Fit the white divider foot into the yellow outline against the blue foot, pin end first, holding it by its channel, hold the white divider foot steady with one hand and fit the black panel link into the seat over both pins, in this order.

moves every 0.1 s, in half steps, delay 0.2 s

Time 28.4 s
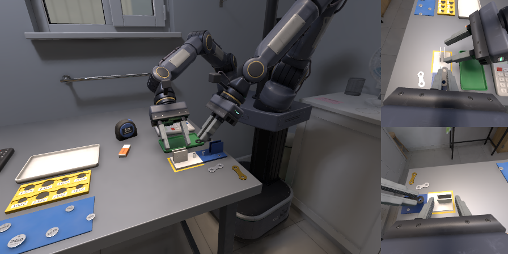C524 R490569368528568433407500462052e509502473 L506565374440577478465499594011e593464404

hold
hold
R501496503500500500460
R501498503500500500460
R503498504499500502460
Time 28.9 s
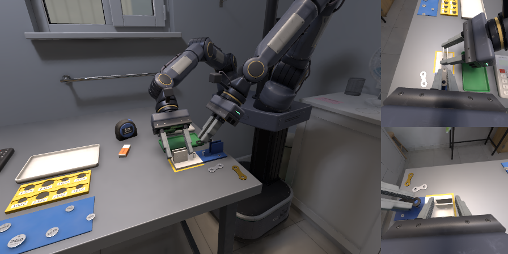C524 R491573365528568432407500462052e510507471 L506565373440577477464500593011e593463405

hold
R501496503500500500460
R499496502500500500490
R501496503500500500490 L501500503
R503496504500500500490 L494506499
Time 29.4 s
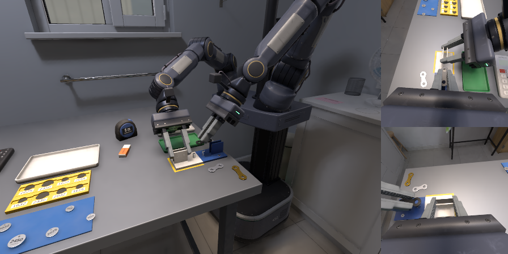C524 R491573365527568432407500462040e510507471 L506565373440577477464500593011e592463405

L486514498
L482522496
L486524498500500500500
L491520500
L496512500
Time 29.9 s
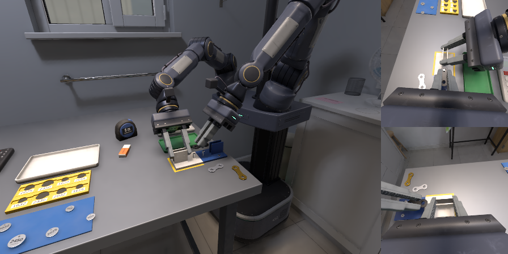C524 R491573365527569432407500462040e510507471 L503569372440577477464500593011e588464404

L497504501
hold
hold
L501498503
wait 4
R502496505
hold
